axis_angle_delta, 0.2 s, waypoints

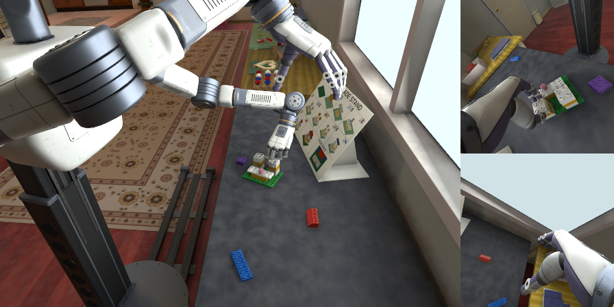R 618 75 492, 0 0 -100, 100 0 0, 96, tips 15 -12 123, 21 106 124, 4 106 125, -13 107 122, -28 104 102. L 502 396 66, -5 0 -100, 22 97 -1, 25, tips 14 -25 124, 23 -65 126, 7 -66 124, -10 -43 56, -22 -41 51. Base. Camera 663 -511 734, -28 77 -57, 95 31 -6

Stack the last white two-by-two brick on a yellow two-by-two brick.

right position: 0.2 0.1 -0.1; rotation: -0.56 0.83 0.04 0.1
left position: 0.0 0.0 -0.4; rotation: -0.16 0.90 -0.41 0.3; gripper: 1.1; thumb: 0.2 -1.8 -0.5; index: -0.1 1.0 -0.3; middle: -0.1 0.7 -0.2; ring: 0.0 0.0 0.0; little: 0.1 0.1 0.1
base: 0.0 0.0 0.0
